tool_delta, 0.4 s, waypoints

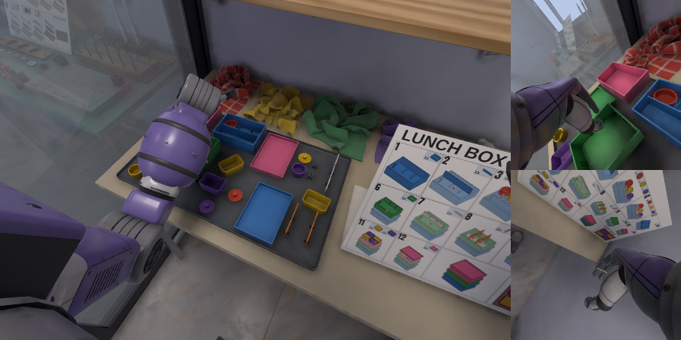R 327 285 -8, -9 55 -83, 68 64 35, 46, tips 15 16 124, 21 78 125, 4 78 125, -12 79 122. L -179 485 478, -3 100 4, 72 5 -69, 8, tips 15 -30 125, 16 -63 125, 6 -44 74, -10 -40 66. Base. Head 24 54. Camera 566, 0 81 59, 100 0 0

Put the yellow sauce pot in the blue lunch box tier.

R500500500500500500499t500500501i500500500m500500500r500500500 L338468519505502523501t500500500i500499500m500500500r500499500 B500500500 E500500
